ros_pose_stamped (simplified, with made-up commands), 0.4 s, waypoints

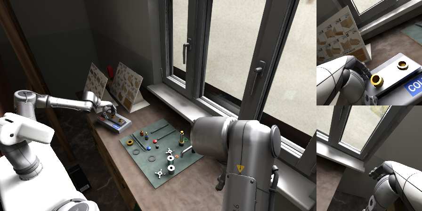R 455 -480 1224, 0 1 -100, 88 -48 0, 104, tips 9 -10 133, 25 112 135, 7 113 135, -11 113 131. L 590 508 841, 1 -10 -99, -99 -12 0, 47, tips 13 -18 134, 25 -81 135, 6 -81 135, -11 -81 131. Base. Camera 101 -566 1690, 55 61 -57, 71 -70 -5
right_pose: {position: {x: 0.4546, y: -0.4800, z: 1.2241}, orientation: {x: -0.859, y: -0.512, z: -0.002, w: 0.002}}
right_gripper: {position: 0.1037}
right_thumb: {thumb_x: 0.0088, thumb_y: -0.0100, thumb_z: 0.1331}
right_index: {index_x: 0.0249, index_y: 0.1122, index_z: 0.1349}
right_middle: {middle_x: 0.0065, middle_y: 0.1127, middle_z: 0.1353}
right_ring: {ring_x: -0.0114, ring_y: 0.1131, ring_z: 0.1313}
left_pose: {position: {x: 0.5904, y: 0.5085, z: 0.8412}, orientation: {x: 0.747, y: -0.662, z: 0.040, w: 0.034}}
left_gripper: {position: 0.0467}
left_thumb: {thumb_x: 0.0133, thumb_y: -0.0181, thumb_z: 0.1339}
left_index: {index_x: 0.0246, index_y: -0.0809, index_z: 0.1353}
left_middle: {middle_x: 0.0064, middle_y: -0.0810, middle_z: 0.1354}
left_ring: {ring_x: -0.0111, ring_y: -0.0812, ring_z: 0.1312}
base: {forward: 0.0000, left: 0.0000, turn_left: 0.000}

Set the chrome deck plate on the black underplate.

right_pose: {position: {x: 0.4543, y: -0.4802, z: 1.2242}, orientation: {x: -0.859, y: -0.512, z: -0.003, w: 0.003}}
left_pose: {position: {x: 0.5897, y: 0.5079, z: 0.8385}, orientation: {x: 0.747, y: -0.662, z: 0.040, w: 0.034}}
left_gripper: {position: 0.0319}
left_thumb: {thumb_x: 0.0122, thumb_y: -0.0270, thumb_z: 0.1329}
left_index: {index_x: 0.0246, index_y: -0.0769, index_z: 0.1353}
left_middle: {middle_x: 0.0064, middle_y: -0.0780, middle_z: 0.1354}
left_ring: {ring_x: -0.0111, ring_y: -0.0802, ring_z: 0.1312}
